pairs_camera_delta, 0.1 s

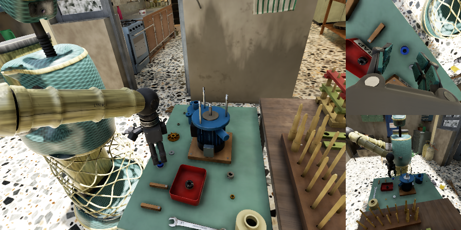R -58 145 721, 12 81 57, -26 -53 81, 62. Camera 597, -13 -81 -57

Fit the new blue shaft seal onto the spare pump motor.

position x=+1 y=+14 z=+13 rotation rx=+0.0 ry=+0.0 rz=+0.1 grip=-19
